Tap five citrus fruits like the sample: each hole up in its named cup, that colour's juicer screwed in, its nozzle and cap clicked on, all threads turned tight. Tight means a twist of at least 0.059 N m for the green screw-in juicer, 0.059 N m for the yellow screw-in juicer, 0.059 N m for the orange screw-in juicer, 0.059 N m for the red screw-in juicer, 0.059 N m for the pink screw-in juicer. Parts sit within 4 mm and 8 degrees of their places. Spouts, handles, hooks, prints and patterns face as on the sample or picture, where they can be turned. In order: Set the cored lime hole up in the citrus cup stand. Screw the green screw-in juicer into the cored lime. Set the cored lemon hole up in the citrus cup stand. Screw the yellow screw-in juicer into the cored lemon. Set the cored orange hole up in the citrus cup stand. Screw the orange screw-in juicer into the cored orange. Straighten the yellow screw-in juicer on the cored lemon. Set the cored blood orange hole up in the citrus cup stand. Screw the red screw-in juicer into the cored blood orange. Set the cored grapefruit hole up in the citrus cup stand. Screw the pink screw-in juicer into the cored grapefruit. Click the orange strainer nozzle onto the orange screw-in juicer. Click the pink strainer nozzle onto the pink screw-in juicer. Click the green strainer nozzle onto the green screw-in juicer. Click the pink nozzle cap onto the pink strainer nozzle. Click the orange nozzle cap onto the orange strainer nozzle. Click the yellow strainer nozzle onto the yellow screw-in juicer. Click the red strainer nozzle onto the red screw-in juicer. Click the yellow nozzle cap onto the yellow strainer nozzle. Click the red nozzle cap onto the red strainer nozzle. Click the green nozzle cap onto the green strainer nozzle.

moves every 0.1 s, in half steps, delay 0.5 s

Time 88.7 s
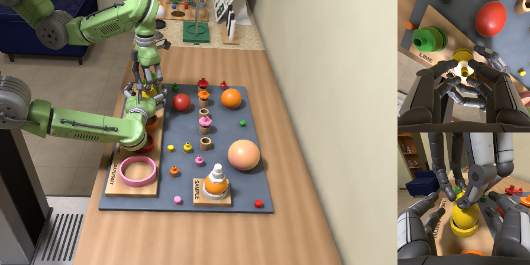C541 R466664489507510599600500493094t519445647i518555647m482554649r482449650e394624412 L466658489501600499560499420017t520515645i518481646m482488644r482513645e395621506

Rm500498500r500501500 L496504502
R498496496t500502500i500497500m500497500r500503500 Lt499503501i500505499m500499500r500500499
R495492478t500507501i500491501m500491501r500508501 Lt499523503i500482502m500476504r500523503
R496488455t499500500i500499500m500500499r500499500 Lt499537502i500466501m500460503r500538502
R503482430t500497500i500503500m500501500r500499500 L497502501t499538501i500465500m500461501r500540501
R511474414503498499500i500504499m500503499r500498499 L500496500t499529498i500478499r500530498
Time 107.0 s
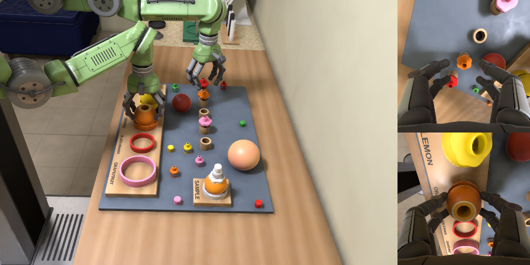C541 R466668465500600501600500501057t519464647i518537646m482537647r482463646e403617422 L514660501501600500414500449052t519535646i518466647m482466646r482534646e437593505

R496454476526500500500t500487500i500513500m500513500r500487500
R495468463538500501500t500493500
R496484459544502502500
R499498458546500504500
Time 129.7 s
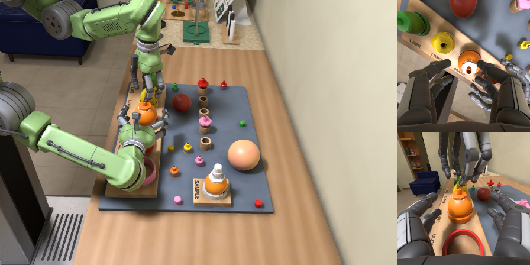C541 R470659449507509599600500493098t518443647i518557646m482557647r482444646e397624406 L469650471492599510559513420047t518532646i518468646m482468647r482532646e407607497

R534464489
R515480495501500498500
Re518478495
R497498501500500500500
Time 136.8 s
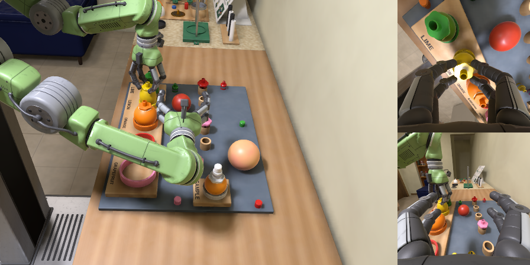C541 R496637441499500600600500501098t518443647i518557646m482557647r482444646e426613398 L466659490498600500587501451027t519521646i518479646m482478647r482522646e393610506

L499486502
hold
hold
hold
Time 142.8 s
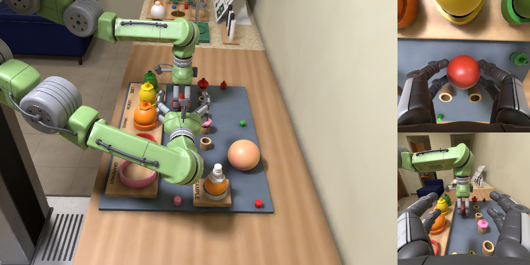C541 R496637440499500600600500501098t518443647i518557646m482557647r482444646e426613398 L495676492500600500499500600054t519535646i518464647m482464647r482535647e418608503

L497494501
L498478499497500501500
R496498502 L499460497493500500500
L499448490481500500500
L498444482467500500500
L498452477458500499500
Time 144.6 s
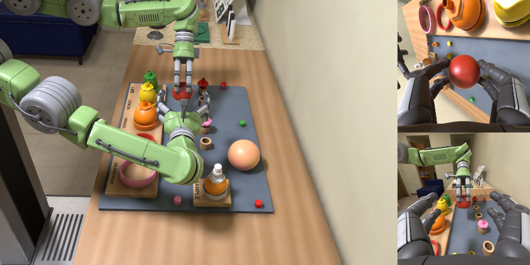C541 R496637441499500600600500501098t518443647i518557646m482557647r482444646e426613398 L495654478500576435499565576048t519533646i518468646m482468646r482533646e418603512

L498470470454500501500
L498472470454500501500
L499472473456500498500
L498478477465500499500
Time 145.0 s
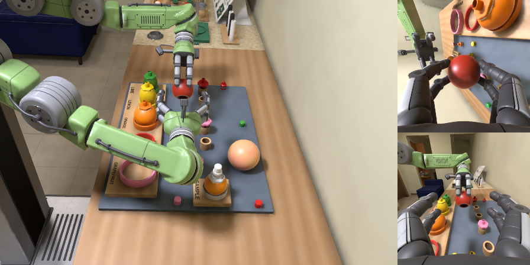C541 R496637441499500600600500501098t518443647i518557646m482557647r482444646e426613398 L496647472501551414499586551048t519533646i518468646m482468646r482533646e419604514

L498484484474500500500
L497490491486500500500
hold
hold
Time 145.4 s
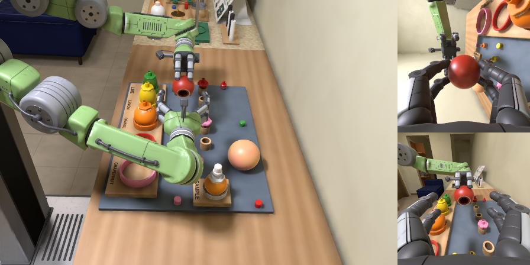C541 R496637441499500600600500501098t518443647i518557646m482557647r482444646e425613398 L496641465501520402499598520048t519533646i518468646m482468646r482533646e422607515

hold
hold
R499498516t500505500i500495500m500495500r500506500
R499498535503498499500
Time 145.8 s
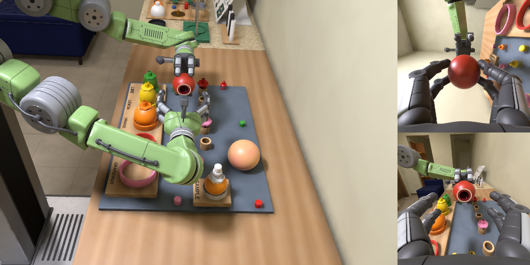C541 R496637441499500600600500501098t518443647i518557646m482557647r482444646e425613398 L496637462501501400500600501048t519533646i518468646m482468646r482533646e424609514

R498498547i500495500m500495500r500506500
R497498548t500502500i500494500m500495500r500506500
R496496546502500501500i500494500m500495500r500506500
R497496541t500502500i500494500m500495500r500506500 L497498501
R497498534t500503500i500495500m500495500r500506500
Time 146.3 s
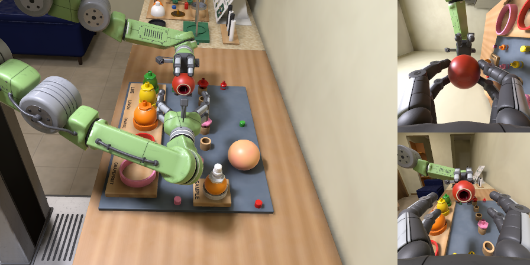C541 R496637442499500600600500501097t518444647i518556646m482556647r482444646e425614398 L496637461501500400500600500048t519533646i518468646m482468646r482533646e424609514

R497498527t500504500i500495500m500495500r500506500
R497498515t500504500i500495500m500495500r500505500
Rt500504500i500495500m500495500r500505500
R497498501t500504500i500495500m500495500r500505500
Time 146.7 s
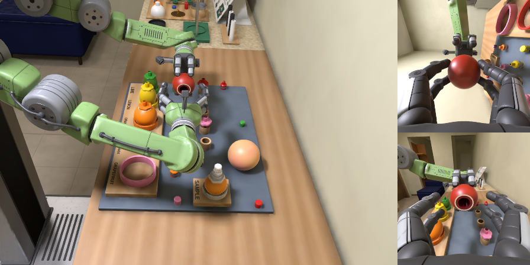C541 R496637451498499600600500502085t518448647i518549646m482550647r482452646e425615402 L496637462501500400500600500048t519533646i518468646m482468646r482533646e424609514

Rt500504500i500495500m500495500r500505500
Rt500504500i500495500m500495500r500505500
Rt500505500i500495500m500495500r500505500
Rt500505500i500495500m500495500r500505500
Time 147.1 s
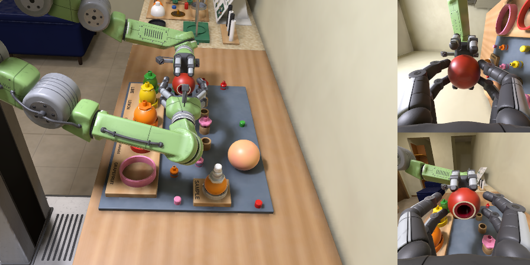C541 R496637457498498600600501502075t518452647i518543646m482544647r482459646e424615404 L496637462501500400500600500048t519533646i518468646m482468646r482533646e424609514

Rt500505500i500495500m500499500r500505500
Rt500505500i500495500r500499500
Rt500505500i500501500r500499500
Rt500505500i500501500
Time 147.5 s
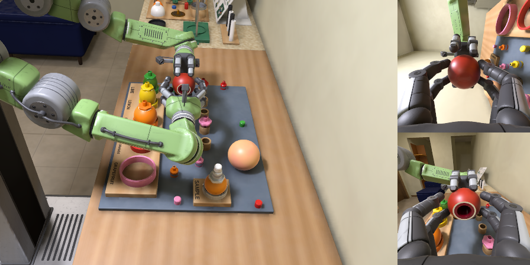C541 R496636457498498600600501502065t518457647i518538646m482538647r482464646e424615404 L496637462501500400500600500048t519533646i518468646m482468646r482533646e424609514

Rt500505500
Rt500505500
Rt500502500i500496500m500496500r500504500
Rt500507498i500487498m500487498r500512498
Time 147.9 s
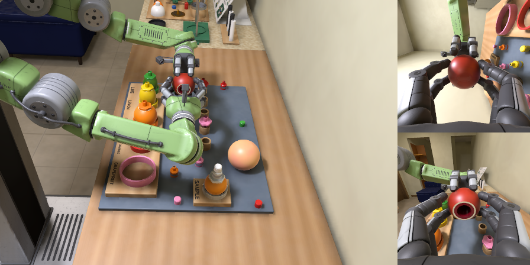C541 R496636457498498600600501502055t518463647i518534647m482537647r482466647e424615404 L496637462501500400500600500048t519533646i518468646m482468646r482533646e424609514

Rt500512497i500480496m500479496r500519496
Rt500514496i500479495m500478495r500520495
hold
Rr500520495 Lt499490498i501514497m501513498r501484497
Lt500497499i500505499m500505499r500495499
L497498501t500501500i500499500m500499500r500501500
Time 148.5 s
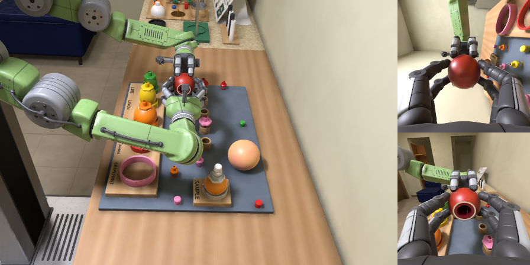C541 R496636457498498600600501502049t518469647i518533647m482535647r482467646e424616404 L496637462501500400500600500048t519533646i518469646m482468646r482533646e424609514

Lt500501500i500499500m500499500r500501500
Lt500501500i500498500m500498500r500501500
Lt500502500i500498500m500498500r500502500
R498500496498500499500 L497498505t500505500i500493500m500494500r500505500
R494502480494500498500 L498500525t500511500i500489500m500490500r500511500
R489504462487500498500 L500502548502496504500t499510500r500509500e498506518
R478510464472500499500 L502506566509484515500t499505500r500505500e475516520
R470516476460500500500 L503512569514474526500
R464518486452498500500 L504514560519466534500t500499500
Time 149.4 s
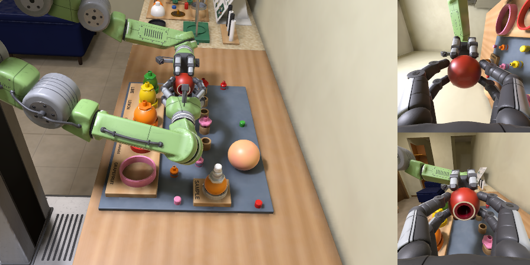C541 R496637457498499600600501502046t519470646i518532646m482534646r482468646e424616404 L496637462501500400500600500055t519536646i518466646m482465646r482537647e424609514

R463520488450498500500 L507516548521464538500
R466520487448500499500 L510516540521462538500
R467522488451500499500 L512518537521462538500
R467522488451500499500 L512518537524462537500
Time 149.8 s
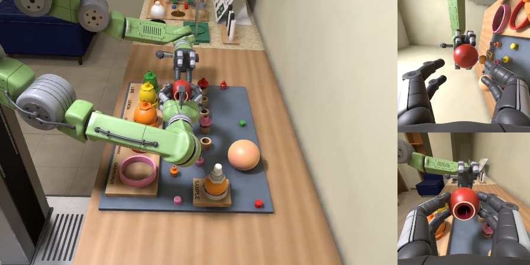C541 R494639451498513599600500502046t519470646i518532646m482534646r482468646e421615403 L497638472508505400492600504074t518546646i518456646m482456646r482545647e422610517

R466520490450500500500 L514518538524462537500
R466520490450500500500 L512516537522462536500
R465522491451498499500 L512516537521460538500
R465522491451498499500 L512516537522462539500e488490492
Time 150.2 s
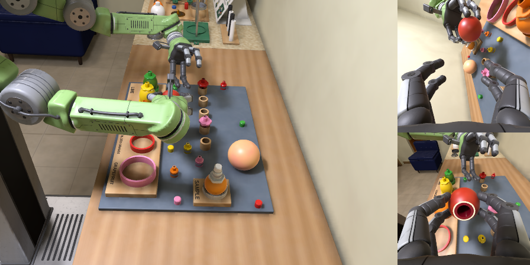C541 R487645448498547588600500502046t519470646i518532646m482534646r482468646e412614405 L499642482530524407464593512074t518545646i518455646m482456646r482545647e411610517

R465522491450500500500 L513516535522462539500e499492494
R466524490450500500500 L514518533524462537500e506492494
R466524490452500500500 L515518536524462537500e517492497
R465524491452500500500 L515518536522462539500e527490496
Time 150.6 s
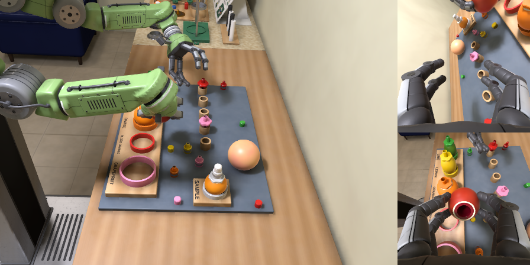C541 R480651445499575566600500501046t519470646i518532646m482534646r482468646e405613408 L503647491543547423437577512074t518545646i518455646m482456646r482545647e404608515

R467522492452500500500 L515518536522460539500
R474518492460500500500 L516518534522462539500
R480514494471500500500 L516518534522462539500
R488506497484500499500 L516518534522462539500
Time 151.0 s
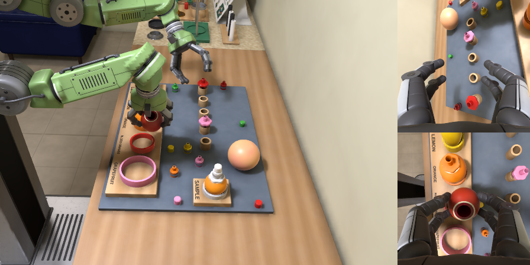C541 R474655442499592539600500502046t519470646i518532646m482534646r482468646e399613411 L506651498545568442419558504074t518545646i518455646m482456646r482545647e403606514

L516520534524460537500
L517518535524462537500
L516518534522462536500
L514514530518468531500
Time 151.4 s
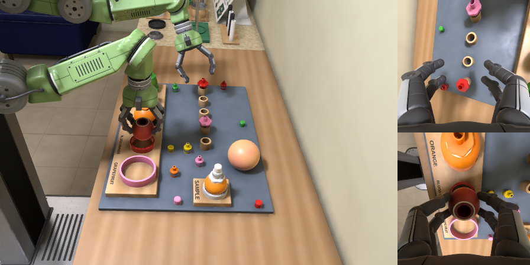C541 R467661439500600504600500501046t519470646i518532646m482534646r482468646e396613413 L509656507534588468406531485074t518545646i518455646m482456646r482545647e410603513

L508510524515474524500
L503504514510486514500
L499500504
hold
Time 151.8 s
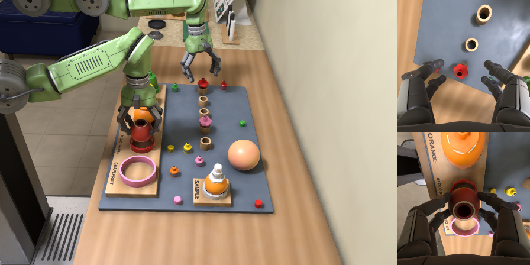C541 R466662439500600500600500501046t519470646i518532646m482534646r482468646e395614413 L513661515514598490408509462074t518545646i518455646m482456646r482545647e425596513

hold
hold
hold
hold
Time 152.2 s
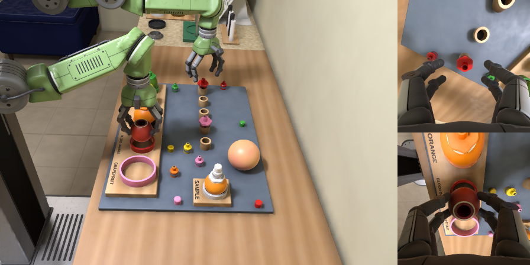C541 R467662439500600500600500501046t519470646i518532646m482534646r482468646e395614413 L514663520500600499414500449074t518545646i518455646m482455646r482545647e438590513

hold
hold
R497498498 L497498498
hold
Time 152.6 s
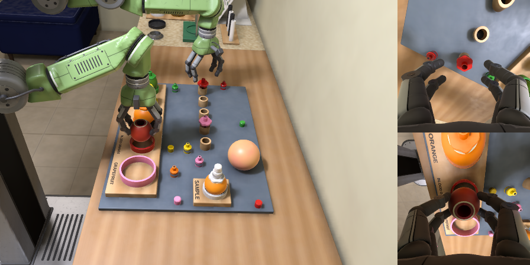C541 R466662439500600500600500501046t519470646i518532646m482534646r482468646e395613413 L514663520500600500414500449074t518545646i518455646m482456646r482545647e438590513

hold
L498498499
hold
R499510502502500501500 Lt500494500i500505500m500505500r500494500
R498528503 L498496499t500489500r500489500
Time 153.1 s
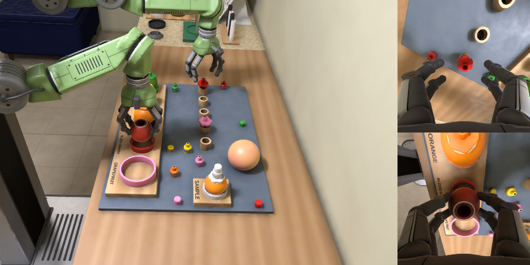C541 R466662439500600500600500501046t519470646i518532646m482534646r482468646e395614413 L514663520500600500414500449074t518545646i518455646m482456646r482545647e438590513

R498538503503500499500e502508501 Lt500495500i500505500m500505500e500510500
R499534502 Lt500495500i500505500m500505500r500495500
R498524499 L496500499t500497500i500505500m500505500r500498500
R498510499 Li500505500m500505500r500499500
Lt500497500i500505500m500505500r500493499
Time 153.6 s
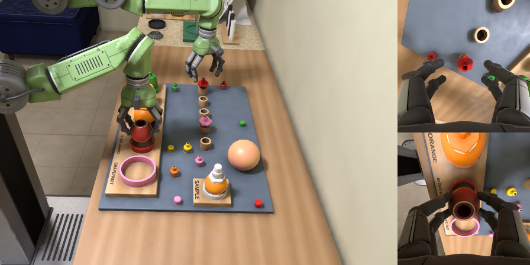C541 R467662439500600500600500501046t519470646i518532646m482534646r482468646e395614413 L514663520500600500414500449072t518544646i518456646m482456646r482544647e438590513

Lt500499500i500502500m500502500r500499500
hold
Lt500501500
Rt500509498i501486497m501486497r501515497 L498502499t500497500i500502500m500503500r500497500
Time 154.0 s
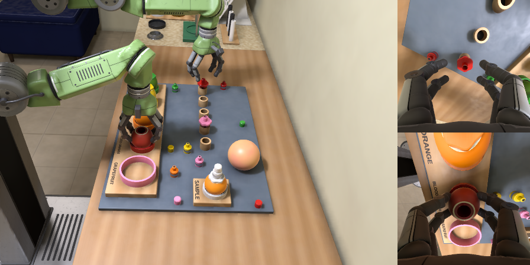C541 R467669440500600501600500501046t519470646i518532646m482534646r482468646e394616413 L514663520500600500414500449058t518536646i518462646m482462646r482536647e438591513

Rt500503499i500495499m500495499r500505499 L498516499500504500500t500495500i500505500m500505500r500495500
R497504498t500499500i500501500m500501500r500499500 L498530499500508500500
R497502498t500499500i500501500m500501500r500499500 L498536499t500495500i500505500m500505500r500495500
Rt500498500i500501500m500501500r500499500e504510501 L498532499500504500500t500495500i500505500m500505500r500495500e497536501
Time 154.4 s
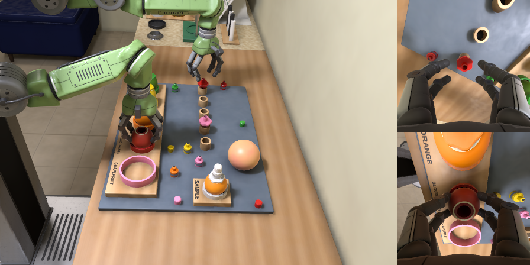C541 R467669440500600501600500501046t519470646i518532646m482533646r482468646e394616413 L514663520500600500414500449052t518534646i518466646m482466646r482533647e438591513

Rt500498500i500502500m500502500r500498500 L497518498t500495500i500505500m500505500r500495500
R498498499t500494500i500505500m500505500r500495500 Lt500495500i500505500m500505500r500495500
R497482498t500488500i500511500m500511500r500489500 L498498499t500495500i500504500m500505500r500495500
R498462499 Lt500495500i500504500m500505500r500495500
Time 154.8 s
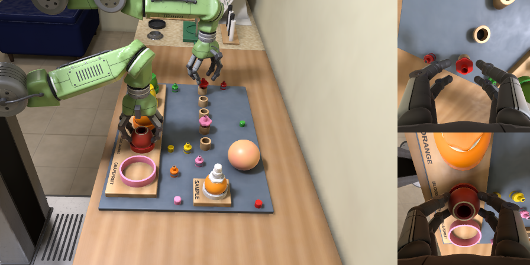C541 R467669440500600501600500501048t519469646i518533646m482535646r482467646e394616413 L514667520500600500412500452045t518530647i518469646m482470647r482530647e438593513

R497456501t500494500i500506500m500504500r500495500 Lt500495500i500504500m500505500r500495500
R497464501 Lt500495500i500504500m500505500r500495500
R497480501m500498500 Lt500501500i500504500m500505500r500495500
R498492499 Li500505500m500499500r500495500
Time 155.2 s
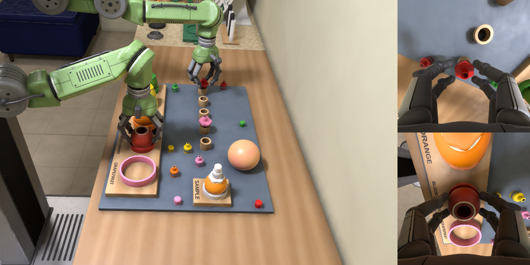C541 R467669439500600501600500501057t519464646i518537646m482539646r482463646e394616413 L514671519499600500412499453032t518523646i518475646m482476646r482524647e438597513

Lt500495498i500504498m500505498r500495498
Lt500490497i500508497m500510496r500491496
Li500510496m500512496r500489495
Lt500493498r500490496
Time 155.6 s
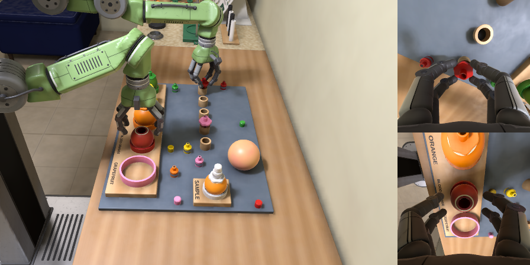C541 R467661439500600501600500501073t519456646i518544646m482545646r482456646e395613413 L514671519500600500412500453024t518519647i518479646m482480647r482519647e438597513

Lm500510497
hold
R498496499t500498500i500503500m500503500r500497500 L498494499t500493497i500512496m500511496r500489496
R498476499503500502500t500492500i500508500m500508500r500492500 L498478499t500492497i500513496m500512496r500488496
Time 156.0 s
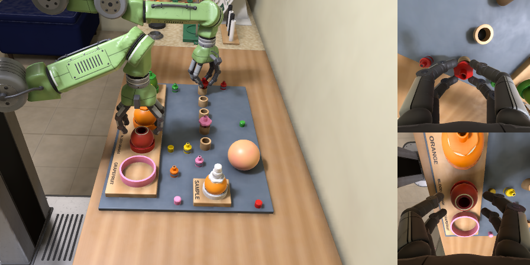C541 R467661439500600501600500501073t519456646i518544646m482544646r482456646e395613413 L514671519499600500412499453021t519518646i518481646m482482646r482517646e438597513

R498460499508500503500t500487500i500513500m500514500r500486500 L497458498
R499460497521500502500i500511500e503490495 L489442488500496500500t499492497i500513495m500513495
R499476494536502504500m500507500r500493500 L479440470500494500500r500487495
R503494492544502505500 L464454443500488500500t499491497i500514495m500513495
R503510492548500507500 L450474419500484500500t500489496i500515494m500515494r500485494
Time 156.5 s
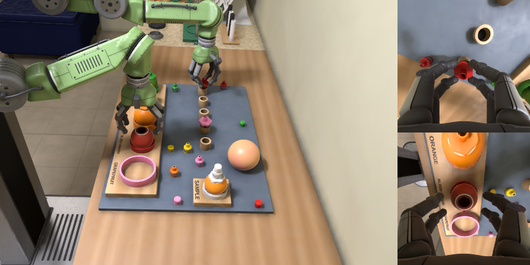C541 R467661439500600501600500501073t519456646i518544646m482544646r482456646e395612413 L514671519500600500412499453020t519517646i518481646m482482646r482517646e438597513

R503518492548498507500 L442486409500480500500t500488495i500518493m500517493r500482493
R503518492548498507500 L442488407499480502500t500487495m500518493
R503518492548498507500 L443488408499480502500e457508471
R502520494548498503500 L443488408499480502500
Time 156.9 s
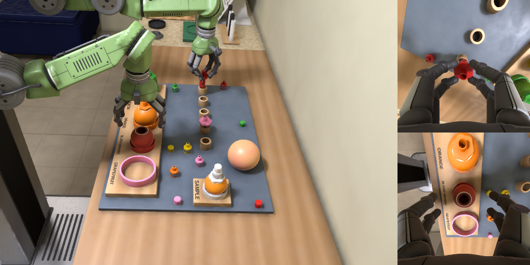C541 R467654440498599515600502501098t519443646i518557647m482557647r482443646e395610412 L513661517500600500413500451020t519517646i518481646m482482646r482517646e435594512

R499520494548500500500 L442488409499480502500i500517494m500517494
R499518494549502499500 L443486408499480502500
R496520495547504497500 L442488407499480502500t499489496i500516494m500516494r500483493
R496520495544508495500 L442488407499480502500i500515494r500485494
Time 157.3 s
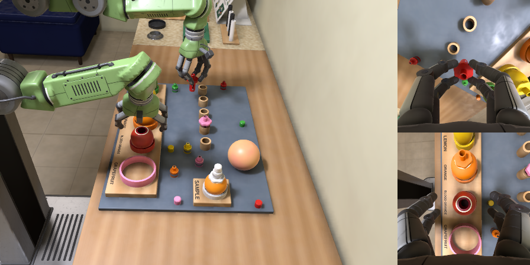C541 R468657439492588548600507503099t519443646i518557646m482558647r482442646e396611409 L502657499501600500420501440019t519517646i518482646m482483645r482516646e425593505

R493520496545512494500 L442488409499480502500i500515495m500515495r500486495
R492520497543512492500 L442488409499480502500t499490496i500514495m500514495
R490520501543514492500 L444488411499480502500r500487495
R489520502542514494500 L446488412500482500500i500513495
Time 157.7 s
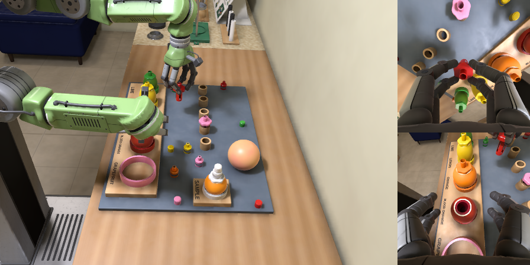C541 R468660438490566575600508507099t519443646i518557646m482558647r482442646e398615407 L491654480501600500429501430019t519516646i518482646m482483646r482516646e416593500

R490518501535512497500 L449488421498482499500t500492497i501511496m501511496r501489496
R494512501527508499500 L454490432497484501500i501512496m501513496r501488496
R496506502516504498500 L466492449499488502500t499491497i501514495m501514495r501487495
L477494466499492502500t499494498i501510497m501509497r501491497
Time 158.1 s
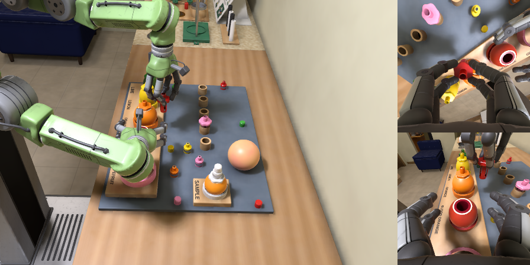C541 R468664438498538592600502501099t519443646i518557646m482558647r482442646e398619404 L479651461501600500440501420019t519517646i518481646m482483646r482516646e410594495

L488496485i501509497
L495498497m501509497r501492497
Li501509497r501492497
hold
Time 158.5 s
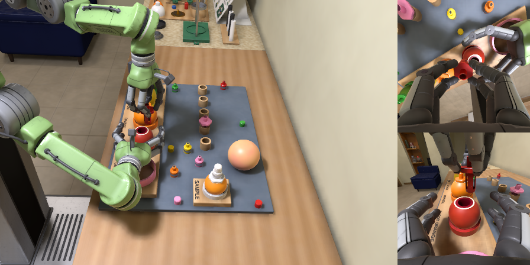C541 R467666438507513599600500493099t519443646i518557646m482558647r482442646e399623403 L469649444501600500451501413019t519517646i518481646m482482646r482516646e407594490

hold
hold
L498500503
R498500503
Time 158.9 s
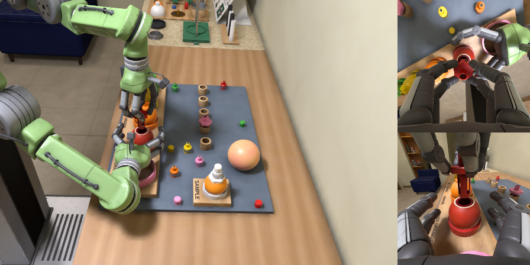C541 R466667438507510599600500493099t519443646i518557646m482558647r482442646e399623403 L466649439500600500454500411020t519517646i518481646m482482646r482517646e407593488

hold
L498498503
hold
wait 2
Rm500486501r500514501
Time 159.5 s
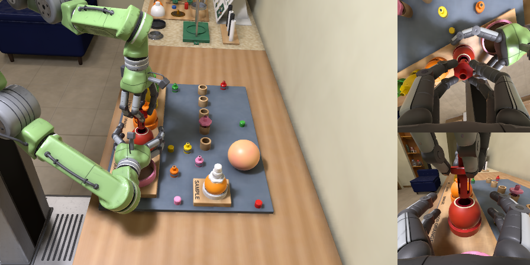C541 R466667438507511599600500493099t519443646i518557646m482558647r482442646e399623403 L466649439500600500454500411020t519517646i518481646m482482646r482517646e407593488

hold
Rm500486501r500514501
Rm500488501r500511501
Rm500489501r500510501
Rm500489500r500510500
Rm500489500r500510500
Rm500488499r500511500
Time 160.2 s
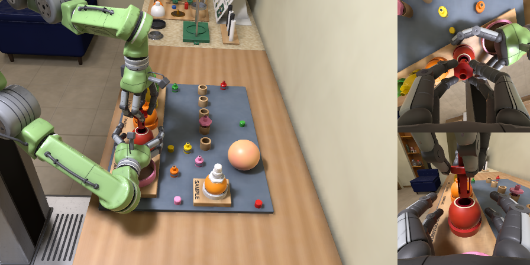C541 R466667438507511599600500493099t519443646i518557646m482549647r482451647e399623403 L466649439500600500454500411020t519517646i518481646m482482646r482517646e407593488

hold
hold
L497504501500484500500
L496508499500468500500
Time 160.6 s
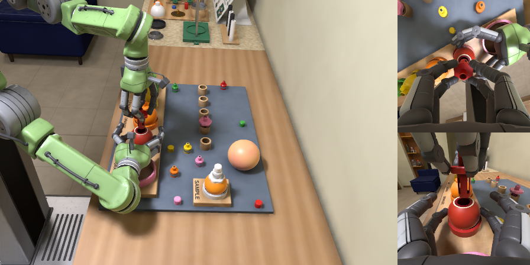C541 R466667438507511599600500493099t519442646i518557646m482539649r482461648e399623403 L466649439500600500454500411020t519517646i518481646m482482646r482517646e407593488

L496510499500466500500
L496512502500474500500
L497514501500484500500
L497514501500498500500
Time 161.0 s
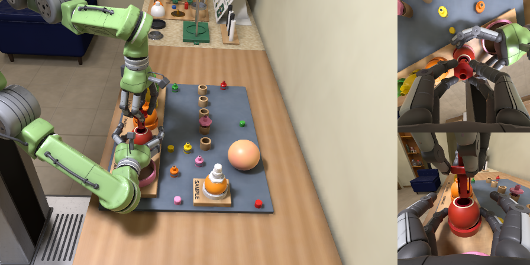C541 R466667438507511599600500493099t519442646i518557646m482538649r482462649e399623403 L466649439500600500454500411020t519517646i518481646m482482646r482517646e407593488

L498510499498524499500
L499504502498548499500
L499502502500576500500
L497504501500598500500t500491497i501511497m501510497r501489497
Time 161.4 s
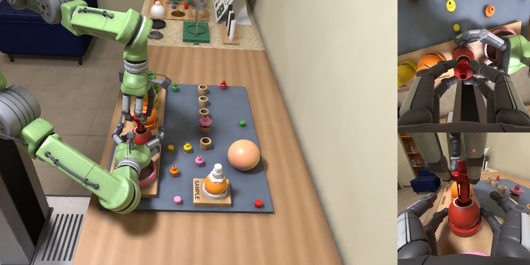C541 R466667438507511599600500493099t519442646i518557646m482538649r482462649e399623403 L466651439500600500475500403020t519517646i518481646m482482646r482517646e407593488

L497504501500606500500t500490496i501512496m501512496r501488496
L497504501500608500500i501513496m501513496r501487496
R498498503 L499504502500608500500i501511496m501512496r501489496
L499504502498608499500i501511496m501511496r501490496
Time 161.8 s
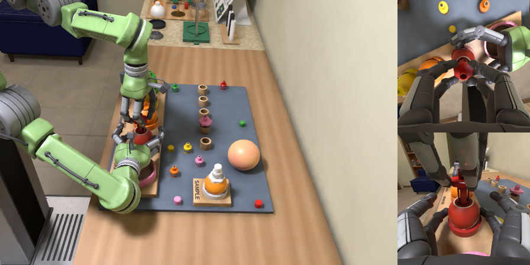C541 R466667438507511599600500493099t519442646i518557646m482538649r482462649e399623403 L466653439500600500454500411020t519517646i518481646m482483646r482517646e407595488

L499504502498608499500t499492497i501510497m501511497r501490497
L497504501500608500500i501510497m501510497r501490497
L497504501500608500500i501512496m501511496r501489496
L497504501500610500500i501512496m501511496r501489496
